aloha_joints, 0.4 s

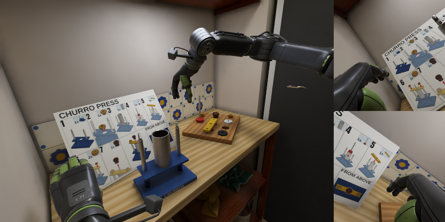R joints 105 28 -89 99 66 -94 84, 536 -95 250, 1 -1 -100, 96 -27 1, 74, tips 15 2 125, 23 91 126, 6 91 125, -10 41 66, -22 39 59. L joints -1 15 23 120 54 -43 -30, 511 319 131, 76 -14 -64, -63 11 -77, 96, tips 15 12 123, 21 -106 124, 4 -106 125, -13 -107 122, -28 -104 102. Torso joints 398. Base. Camera 143 383 407, 68 -66 -32, -72 -69 -9
[-0.017, 0.255, 0.396, 2.094, 0.939, -0.748, -0.523, 1.00, 0.015, 0.012, 0.123, 0.021, -0.106, 0.124, 0.004, -0.106, 0.125, -0.013, -0.107, 0.122, -0.028, -0.104, 0.102, 1.826, 0.489, -1.547, 1.730, 1.158, -1.637, 1.472, 0.78, 0.015, 0.002, 0.125, 0.023, 0.091, 0.126, 0.006, 0.091, 0.125, -0.010, 0.041, 0.066, -0.022, 0.039, 0.059, 0.398, 0.000, 0.000, 0.000]

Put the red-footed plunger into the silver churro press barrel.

[-0.016, 0.255, 0.396, 2.095, 0.937, -0.750, -0.522, 1.00, 0.015, 0.012, 0.123, 0.021, -0.106, 0.124, 0.004, -0.106, 0.125, -0.013, -0.107, 0.122, -0.028, -0.104, 0.102, 1.813, 0.710, -1.583, 1.695, 1.143, -1.496, 1.255, 0.78, 0.015, 0.001, 0.125, 0.023, 0.092, 0.126, 0.006, 0.092, 0.125, -0.010, 0.040, 0.065, -0.021, 0.039, 0.059, 0.397, 0.000, 0.000, 0.000]
